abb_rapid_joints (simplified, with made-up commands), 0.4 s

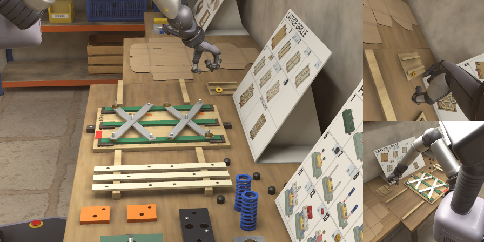R joints 135 18 2 100 24 -1 -48, 567 -199 75, -1 0 -100, 99 16 -1, 18, tips 14 18 91, 14 60 91, 6 36 62, -8 34 55. Torso joints 727. Base. Camera -46 -1701 628, 31 86 -40, 94 -33 1
MoveAbsJ [135.4,17.6,2.0,99.5,23.7,-1.3,-48.3], v10, fine, tool0;
g_MoveTo 18.1;
Set_thumb [13.7,17.7,90.6];
Set_index [13.8,60.4,91.3];
Set_middle [5.7,36.5,62.4];
Set_ring [-8.4,34.0,55.2];
Set_torso [726.9];
Set_base [0.0,0.0,0.0];

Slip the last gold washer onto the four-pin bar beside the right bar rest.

MoveAbsJ [125.0,-5.7,-9.6,87.7,42.9,-2.6,-26.5], v300, fine, tool0;
g_MoveTo 18.3;
Set_thumb [13.2,17.8,91.0];
Set_index [13.7,60.4,91.2];
Set_middle [5.7,36.5,62.5];
Set_ring [-8.4,34.0,55.3];
Set_base [-0.2,-0.1,0.0];
